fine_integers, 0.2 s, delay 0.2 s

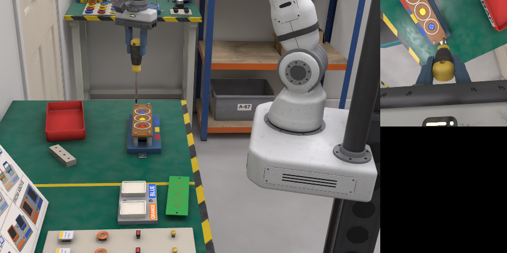R 534 -101 235, 1 0 -100, 99 -15 1, 31. Base. Camera 135 1241 691, 15 -88 -45, -98 -19 4
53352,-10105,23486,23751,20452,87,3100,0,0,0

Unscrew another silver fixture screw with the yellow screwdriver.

53414,-10086,22729,26640,16507,58,0,-3,0,1
